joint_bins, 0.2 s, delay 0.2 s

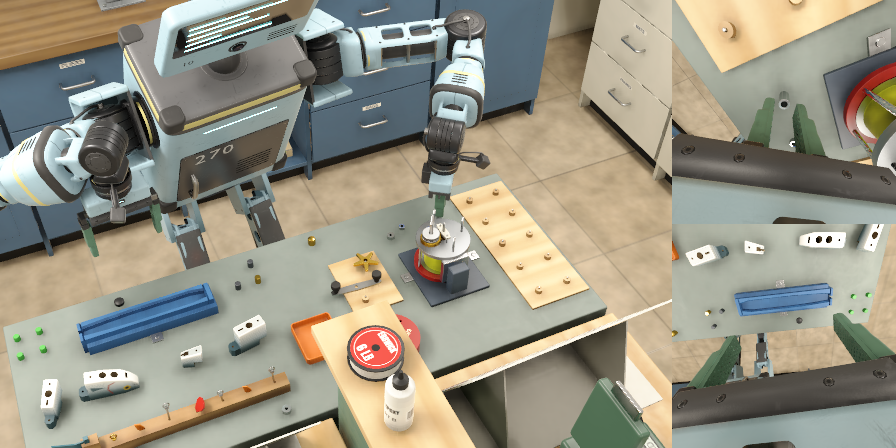R joints 145 66 -83 117 -63 115 -123, 374 -333 288, 0 -1 -100, -1 -100 1, 110. L joints 128 74 -109 122 -91 82 -84, 408 357 45, 0 0 -100, 74 -68 0, 23. Torso joints 413. Base. Camera 1527 -538 1424, -61 34 -71, 50 86 -2

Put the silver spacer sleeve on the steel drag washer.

128 128 128 128 128 128 128 255 124 128 127 127 124 123 129 54 128 128 128 128
